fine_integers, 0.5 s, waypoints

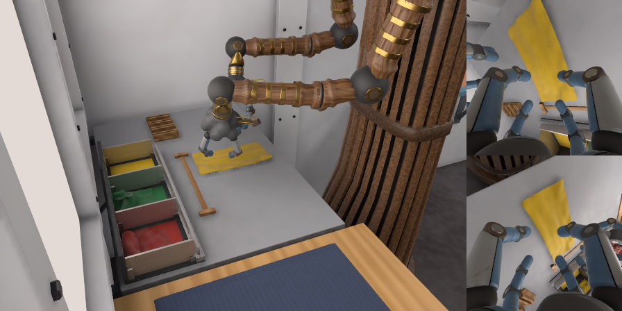R 412 -235 87, 21 45 -87, 90 26 35, 80, tips 0 -50 179, 49 0 179, 0 50 179, -50 0 179. L 505 -117 88, -12 -43 -89, -35 86 -37, 80, tips 0 50 179, 50 0 179, 0 -50 179, -49 0 179. Base. Camera 867 998 794, -29 -79 -54, -94 35 -2
41247,-23513,8734,-16903,-24155,-7738,7967,0,-4952,17887,4936,16,17893,-28,4975,17868,-4957,-33,17902,50474,-11730,8759,4804,-28402,6180,8041,0,4996,17902,4973,-7,17855,3,-5005,17863,-4948,18,17867,0,0,0

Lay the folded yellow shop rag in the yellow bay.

44430,-21593,8642,-9065,-25559,-8463,7984,0,-5013,17881,4945,16,17888,-28,4983,17862,-4965,-33,17896,47456,-11354,8755,12039,-25381,9340,8037,0,5001,17901,4983,-8,17848,4,-5012,17858,-4997,18,17850,4,-19,-4
